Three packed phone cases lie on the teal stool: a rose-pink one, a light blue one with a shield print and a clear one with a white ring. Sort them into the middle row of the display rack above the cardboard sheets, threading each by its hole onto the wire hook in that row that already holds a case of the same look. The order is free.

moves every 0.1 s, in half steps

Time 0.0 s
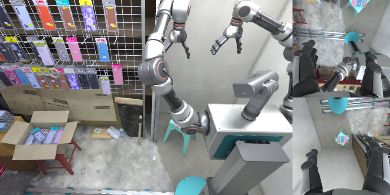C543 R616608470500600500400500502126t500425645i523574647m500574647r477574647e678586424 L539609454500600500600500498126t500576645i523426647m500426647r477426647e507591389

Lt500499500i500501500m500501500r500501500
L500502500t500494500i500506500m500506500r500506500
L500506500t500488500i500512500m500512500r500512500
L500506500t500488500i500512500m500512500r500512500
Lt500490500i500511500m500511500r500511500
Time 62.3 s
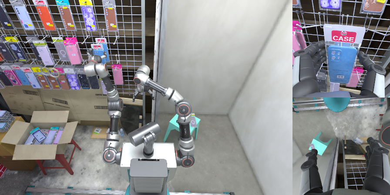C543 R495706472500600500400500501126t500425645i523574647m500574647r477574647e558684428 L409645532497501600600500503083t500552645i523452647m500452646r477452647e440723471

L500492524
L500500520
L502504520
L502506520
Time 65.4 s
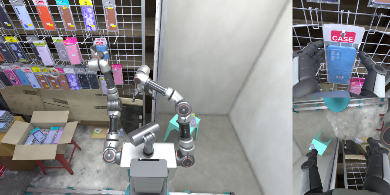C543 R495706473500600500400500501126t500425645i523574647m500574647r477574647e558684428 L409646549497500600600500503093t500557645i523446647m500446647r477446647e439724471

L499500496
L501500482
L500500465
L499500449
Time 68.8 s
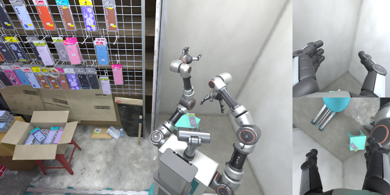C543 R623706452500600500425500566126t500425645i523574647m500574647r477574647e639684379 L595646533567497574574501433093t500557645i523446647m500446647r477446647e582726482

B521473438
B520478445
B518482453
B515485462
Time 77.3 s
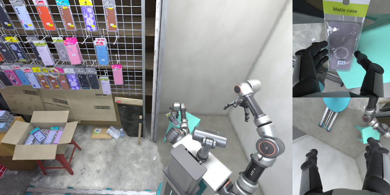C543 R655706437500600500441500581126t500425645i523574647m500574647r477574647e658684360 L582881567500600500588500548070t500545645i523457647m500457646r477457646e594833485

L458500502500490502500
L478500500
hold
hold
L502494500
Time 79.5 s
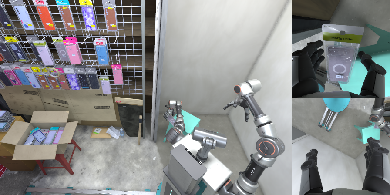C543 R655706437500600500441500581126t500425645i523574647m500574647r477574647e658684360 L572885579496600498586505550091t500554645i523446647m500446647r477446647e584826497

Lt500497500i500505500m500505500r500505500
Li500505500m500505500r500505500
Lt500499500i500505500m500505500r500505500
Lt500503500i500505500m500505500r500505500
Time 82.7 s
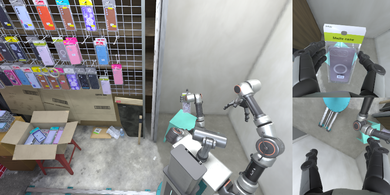C543 R655706437500600500441500581126t500425645i523574647m500574647r477574647e658684360 L606789559512570570599492491083t500552645i523452647m500452646r477452646e625812472

L534406475524518498500
L534404473522518498500
L533404471520516498500
L533406471520516496500e519458503
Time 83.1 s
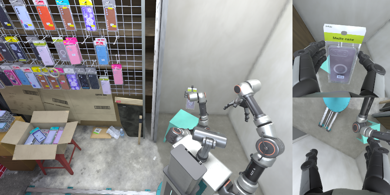C543 R655706437500600500441500581126t500425645i523574647m500574647r477574647e657684360 L614768553522558579597494477083t500552645i523452647m500452646r477452646e630804471

L531406472520516496500e519456503
L531406470520516496500e519450503
L531406468519516494500e518448501
L531406468517516493500e518444499
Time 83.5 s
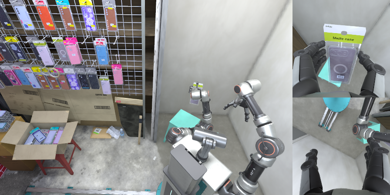C543 R655706437500600500441500581126t500425645i523574647m500574647r477574647e657684360 L621746547534544583593495464083t500552645i523452647m500452646r477452646e634793472

L530406466515516493500
L530406466515514493500
L528406464515514493500
L528406464515514491500
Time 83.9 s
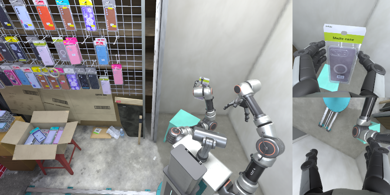C543 R655706437500600500441500581126t500425645i523574647m500574647r477574647e658684360 L628725539545533583589496454083t500552645i523452647m500452646r477452646e638779470

L528406462515514491500
L528406462513514492500e505438495
L528406462513514492500e499446504
L528406464513514492500
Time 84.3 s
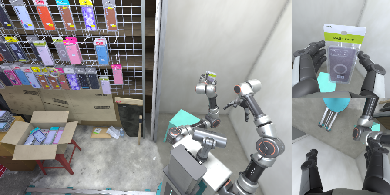C543 R655706437500600500441500581126t500425645i523574647m500574647r477574647e658684360 L635704531555522581583495444083t500552645i523452647m500452646r477452646e639765469

L528406464515514491500
L528406462515514491500
L528408462513514492500
L526406463513514492500
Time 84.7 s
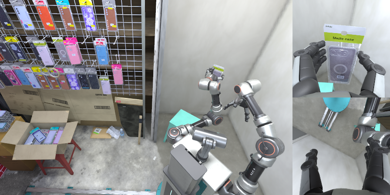C543 R655706437500600500441500581126t500425645i523574647m500574647r477574647e657684360 L641683522564511576577496436083t500552645i523452647m500452646r477452646e639751465

L528406462514514489500
L528408462514514489500e492450487
L526410465513514492500e485454505
L523418469513512492500e482460513
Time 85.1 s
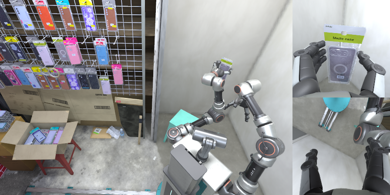C543 R655706437500600500441500581126t500425645i523574647m500574647r477574647e658684360 L647662514572499569569498428083t500552645i523452647m500452646r477452646e637739463

L518438476509510494500e487470505
L513456483507508495500
L508478490
hold
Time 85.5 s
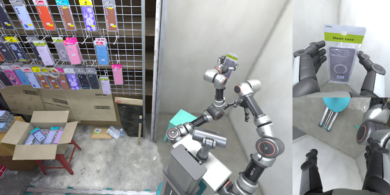C543 R655706437500600500441500581126t500425645i523574647m500574647r477574647e657684360 L651651510576494565565500424083t500552645i523452647m500452646r477452646e635734463

hold
hold
hold
hold
B499501501
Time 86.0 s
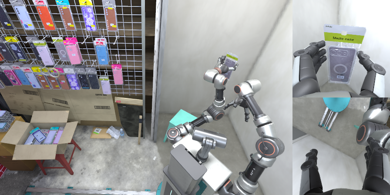C543 R655706437500600500441500581126t500425645i523574647m500574647r477574647e657684360 L651652510576493565565500424083t500552645i523452647m500452646r477452646e635734463

B495503505
B491507510
B486512516
B481515521
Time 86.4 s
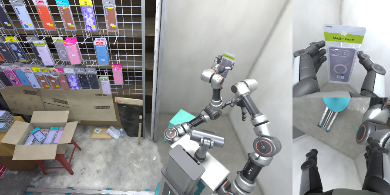C543 R649706439500600500438500579126t500425645i523574647m500574647r477574647e653684362 L642652512574493567567500426083t500552645i523452647m500452646r477452646e628734465

B477519526
B473523531
B469527536
B466532540
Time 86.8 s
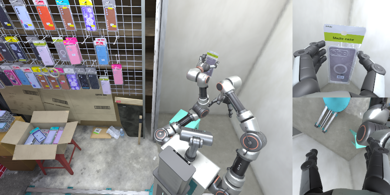C543 R626706446500600500431500573126t500425645i523574647m500574647r477574647e638684370 L613652518567493574574500433083t500552645i523452647m500452646r477452646e603734470

B464536543
B462541546
B460545549
B459549552
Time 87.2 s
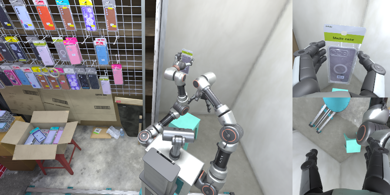C543 R590706456500600500422500562126t500425645i523574647m500574647r477574647e612684382 L567652525556493583583500444083t500552645i523452647m500452646r477452646e564734476

B460553555
B461557556
B463560557
B465562557
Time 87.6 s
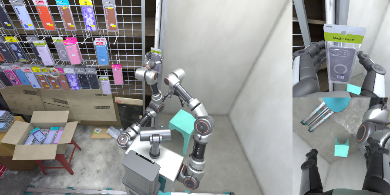C543 R544706465500600500412500548126t500425645i523574647m500574647r477574647e579684396 L509652529541493591591500459083t500552645i523452647m500452646r477452646e515734480

B468563557
B471564557
B474564556
B477563554
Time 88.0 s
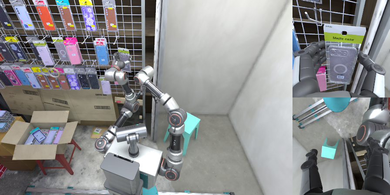C543 R495706471500600500405500532126t500425645i523574647m500574647r477574647e542684410 L450652529525493597597500475083t500552645i523452647m500452646r477452646e464734481

B481561552
B485558550
B488554547
B491550543
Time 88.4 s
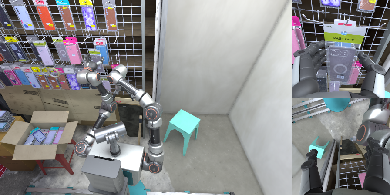C543 R452706474500600500401500517126t500425645i523574647m500574647r477574647e508684420 L399652524509493599600500491083t500552645i523452647m500452646r477452646e420734479

B494546539
B496541536
B497535531
B498530526
